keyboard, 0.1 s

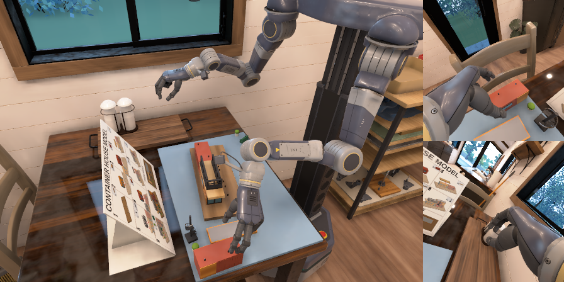R -187 542 1012, -43 90 -11, -88 -44 -17, 18, tips 15 30 125, 24 64 126, 6 63 126, -10 40 66, -21 39 59. L 58 656 449, -37 91 -16, -20 9 97, 87, tips 15 4 125, 24 -98 126, 6 -98 125, -10 -41 66, -21 -39 59. Base. Camera 787, 1 61 80, 100 -1 0

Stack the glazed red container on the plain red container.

R> a1 w1 x1 L> a4 f6 s3 i1 q2 x1
